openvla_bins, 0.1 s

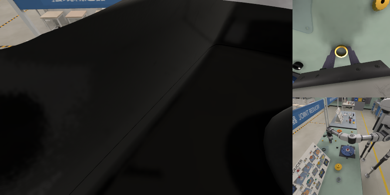R 12 -170 856, 0 58 82, 66 -61 43, 38. Base. Head -49 54. Camera 1409, 0 -58 -81

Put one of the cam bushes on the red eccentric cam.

127 127 121 128 128 128 0 128 128 128 128 128
